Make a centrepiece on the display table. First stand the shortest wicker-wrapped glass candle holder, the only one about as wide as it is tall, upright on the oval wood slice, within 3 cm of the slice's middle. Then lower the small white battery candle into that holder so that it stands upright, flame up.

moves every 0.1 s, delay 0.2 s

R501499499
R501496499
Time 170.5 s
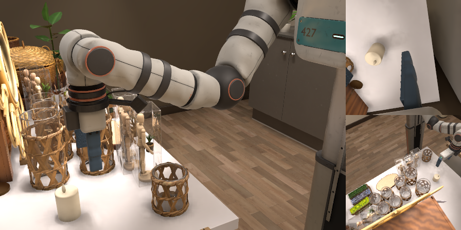C521 R465581386500600500546500411096e525547406

R501490500e500491500
R502482500e501483500
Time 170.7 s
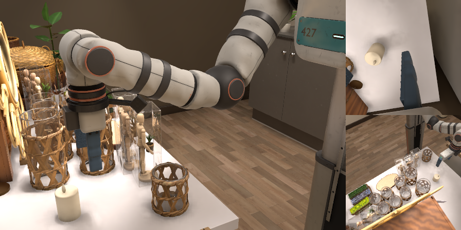C521 R465580386500600500546500411096e525547406

R502476500e500479500
R502476499e500479499
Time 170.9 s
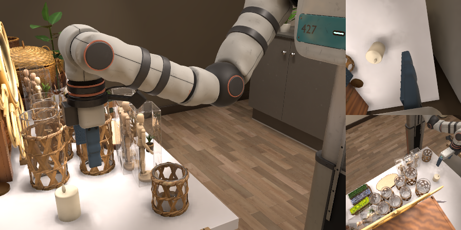C521 R464577386500600500546500411096e525546406

R501478499e500479499
R501482500e501481501
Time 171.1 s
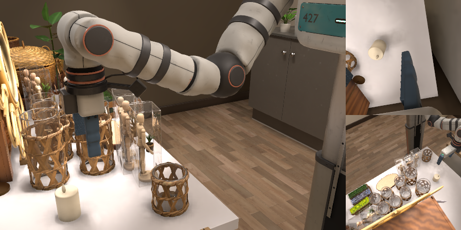C521 R465572387500600500546500411096e525541406

R501490500e502486501
hold
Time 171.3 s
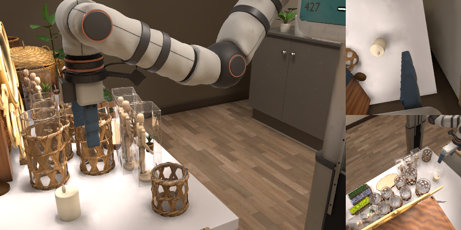C521 R464567386500600500546500411096e525536406

hold
hold
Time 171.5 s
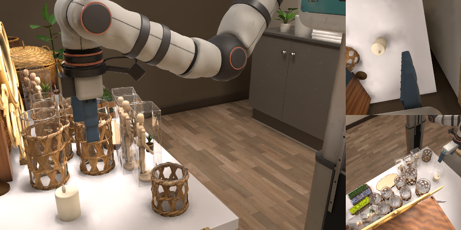C521 R465566387500600500546500411096e525533406

hold
R501499500
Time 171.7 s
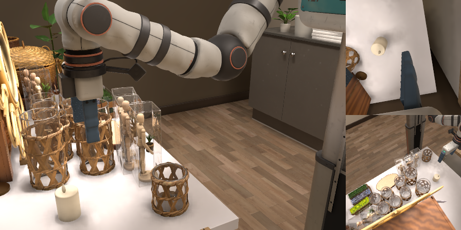C521 R464566387500600500546500411096e525533406

R497502506501497502500
R492506513503494505500
R489509520505490508500
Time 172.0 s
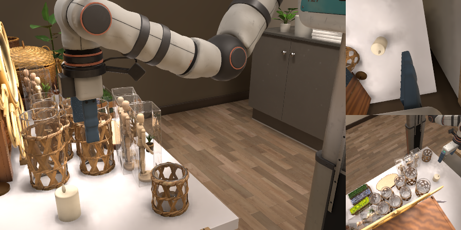C521 R464566387500600500546500411096e525533406

R487511525507488509500
R488510525508487510500
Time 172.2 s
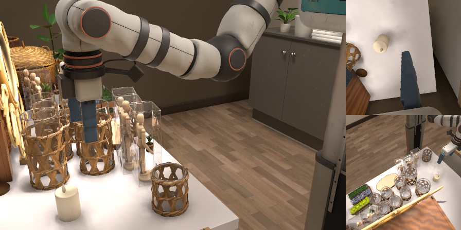C521 R462567389497600502550503414096e525534408

R491508523508486510500
R494506521509487510500
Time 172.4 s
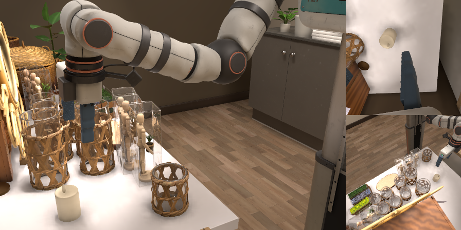C521 R460569393491599505556509418096e526536410

R495505519509487510500
R496504516509487510500
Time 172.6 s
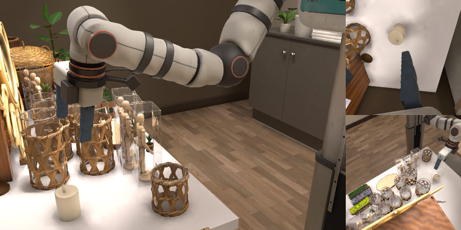C521 R456572400481598510565520427096e528538413

R497504515509487510500
R498503515510487509500
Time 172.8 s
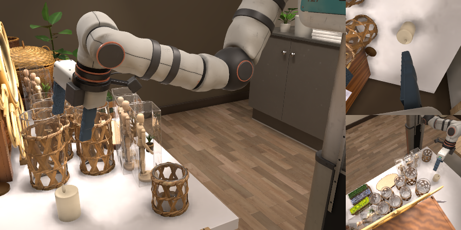C521 R455573405472595514570530436096e532541415

R499502514510488509500
R499502513509488510500
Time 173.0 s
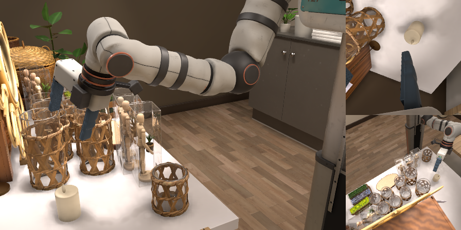C521 R454574407466592517573537443096e535543416

R499501512509487510500
R500500511510487509500
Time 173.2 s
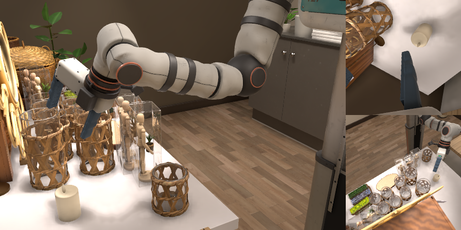C521 R453575411456587521576549456096e539545418

R501500510510488509500
R502500509510488509500
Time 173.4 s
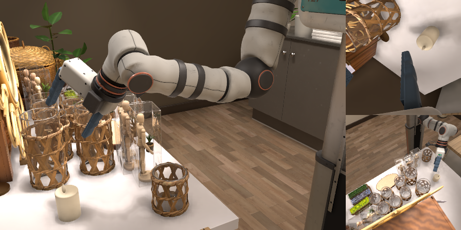C521 R453575414447582521575557468096e544547421

R504499508510487509500
R505499506510487509500
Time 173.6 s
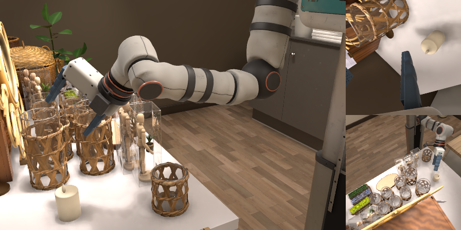C521 R453575417439576522574564480096e548548423

R506499504510487509500
R507499503509488509500
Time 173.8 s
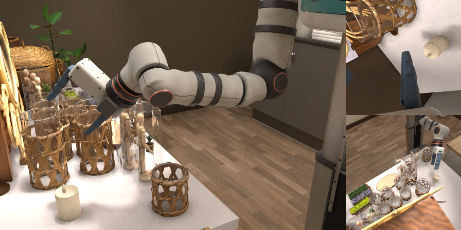C521 R453575419432570521570571493096e553549425

R507499502509488508500
R508499502510487508500
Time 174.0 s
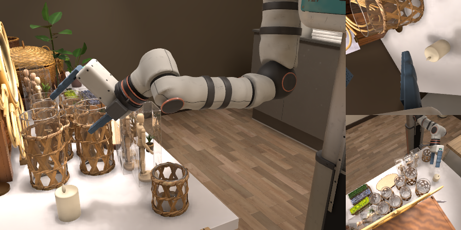C521 R454575420427565520567575502096e559550428

R510499501510487508500
R511499499510487508500
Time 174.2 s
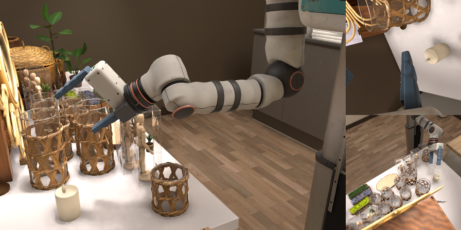C521 R456574420419557516559579517096e563550431

R511500498510486508500
R512501498510486507500
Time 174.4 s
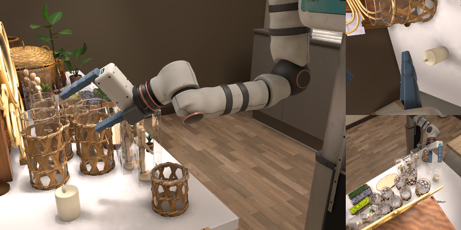C521 R458574421414550512552581529096e568549434

R512501498509486506500
R512502497509485505500
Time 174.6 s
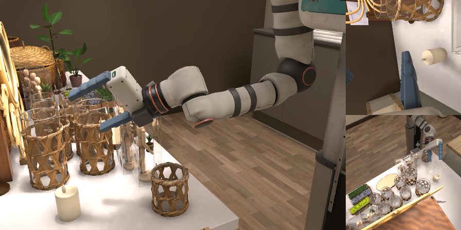C521 R461574421410544506543581540096e572549439

R512503497509485505500
R513504496509485504500
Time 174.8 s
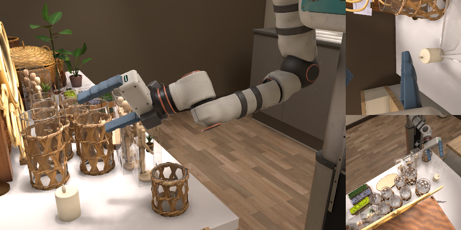C521 R464574420408539499534580551096e576547444

R513505496509485503500
R513506495509485503500
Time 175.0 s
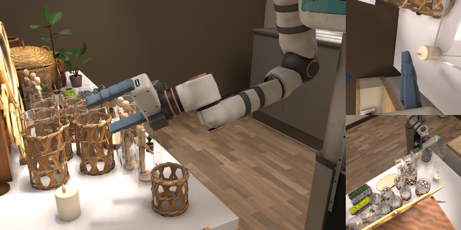C521 R466575420407536491524577560096e578546450

R512506495510484502500
R512507495510484501500
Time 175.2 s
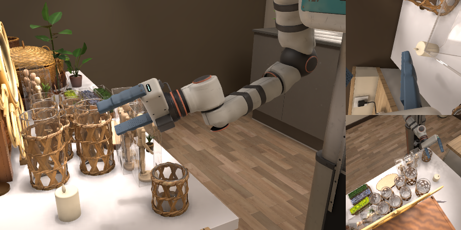C521 R469576419408534483514573567096e578544457

R512507495509484500500
R512508495509484500500
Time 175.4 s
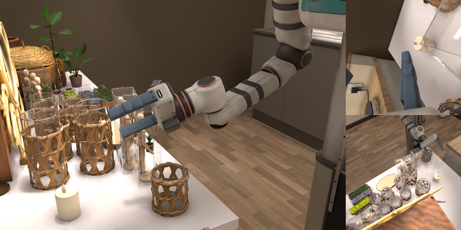C521 R472577418410534474504567574096e577542464

R511509495510485500500
R511510496510485499500
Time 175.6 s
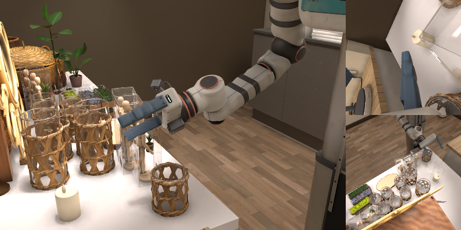C521 R475579417413536466494562579096e575539470

R511510496510485499500
R511510497511485499500
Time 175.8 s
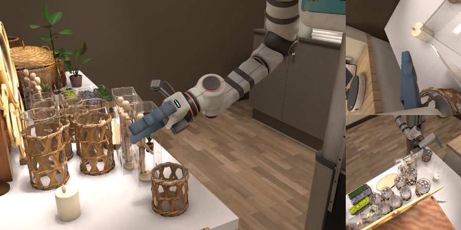C521 R478581416418539459485555582096e572536476

R511510497511485498500
R511511499512486497500
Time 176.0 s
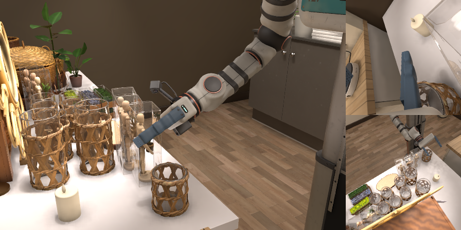C521 R480583416422542454478551583096e568533481

R511511500512486497500e479483515
R511510502513487497500e476482516
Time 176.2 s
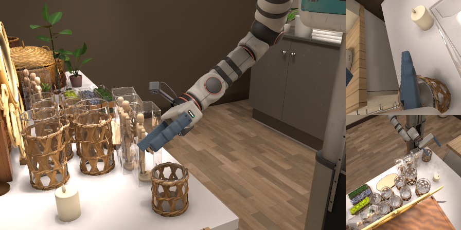C521 R483586416429548448466542584096e564530485

R510510505514489497500e479482513
R512508508515490496500
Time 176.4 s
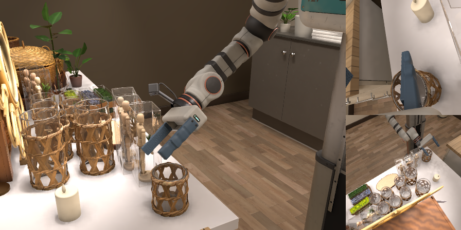C521 R486588416436554446458534584096e560527488

R513507510516491497500
R514506513517492497500
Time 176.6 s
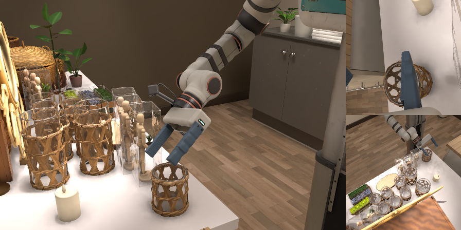C521 R488591417441561447451526583096e556523491

R514504515516493497500
R511503513513495498500
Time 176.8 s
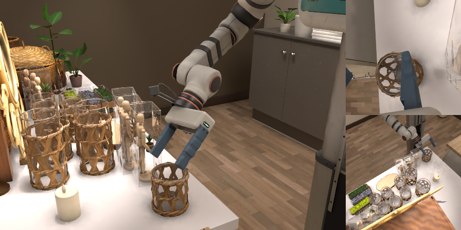C521 R491593420446568451445516582096e552519493

R508502509509497499500
R505501505505498500500
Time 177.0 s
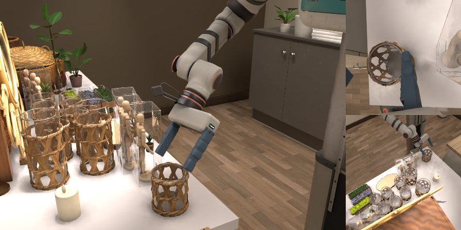C521 R494594424450575457441507580096e549515495

hold
hold
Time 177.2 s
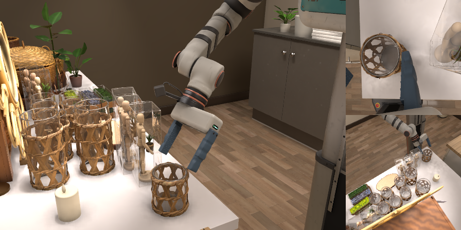C521 R496594426451578461439502579096e547513496

hold
hold
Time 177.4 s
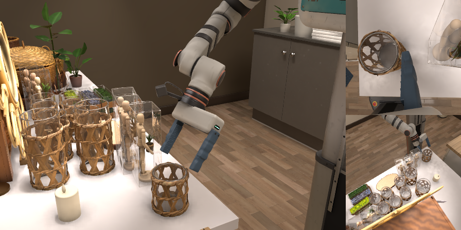C521 R496594427452579462438500579096e547512496

hold
R500500497
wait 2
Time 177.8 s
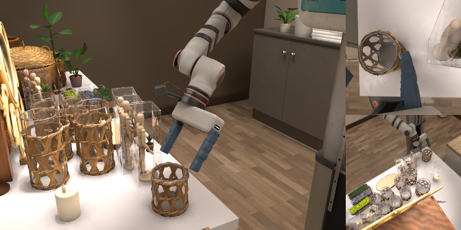C521 R496594427452579462438500579096e547512496

hold
R496508497501500500500
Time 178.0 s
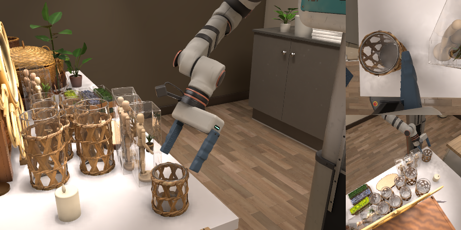C521 R496594426452579462438500579096e547513496

R491517495
R489522492500501500500
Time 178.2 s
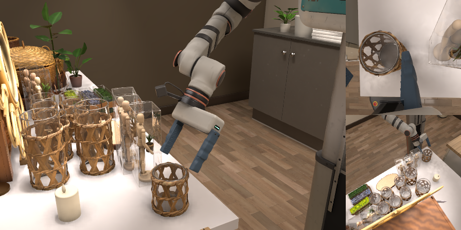C521 R496594426452579462438500579096e547513496

R488524490
R490521491
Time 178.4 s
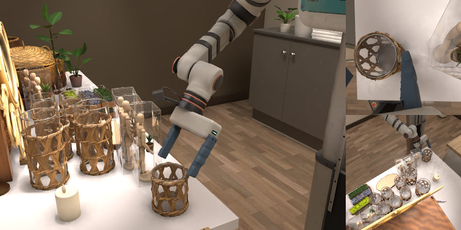C521 R495597426452579463438500579096e552520493

R493516493
R495511495
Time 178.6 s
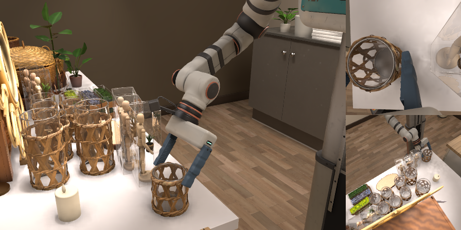C521 R491603423451579463439500579096e557528487

R497507496500500500492
R500503496
